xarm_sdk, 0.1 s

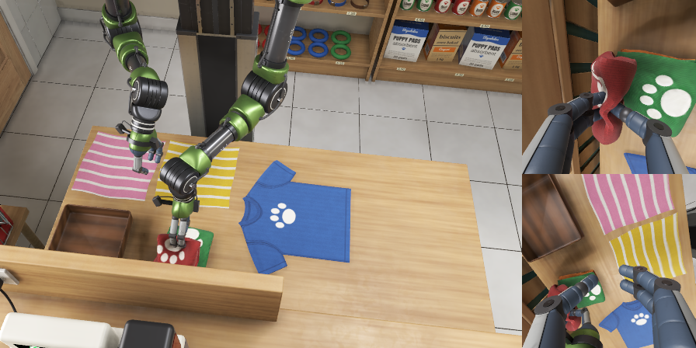R 336 -151 232, -1 0 -100, -94 34 1, 29, tips 0 -24 146, 12 22 147, -12 22 147. L 524 -44 133, 58 -8 -81, -80 10 -59, 1, tips 0 8 143, 12 -11 146, -12 -9 145. Base. Camera 1097 177 1356, -56 -1 -83, -6 100 4
right.set_servo_cartesian([336.0, -151.3, 232.0, 179.7, -0.1, -110.0])
right.set_gripper_position(197)
right.move_thumb(0.0, -24.0, 145.6)
right.move_index(11.5, 22.1, 146.7)
right.move_middle(-11.5, 22.5, 146.5)
left.set_servo_cartesian([523.7, -43.5, 133.1, -144.0, 0.0, -97.4])
left.set_gripper_position(6)
left.move_thumb(0.0, 8.3, 142.8)
left.move_index(11.5, -11.0, 145.7)
left.move_middle(-11.5, -8.5, 144.7)
base.move(0.0, 0.0, 0.0)

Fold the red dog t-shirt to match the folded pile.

right.set_servo_cartesian([336.1, -151.5, 232.0, 179.7, -0.1, -110.0])
right.set_gripper_position(194)
right.move_thumb(0.0, -23.7, 145.5)
right.move_index(11.5, 22.3, 146.6)
left.set_servo_cartesian([524.1, -43.7, 134.0, -144.0, 0.0, -97.4])
left.set_gripper_position(0)
left.move_thumb(0.0, -0.7, 138.4)
left.move_index(11.5, -0.9, 141.7)
left.move_middle(-11.5, -0.5, 141.4)
base.move(-0.1, 0.0, 0.0)
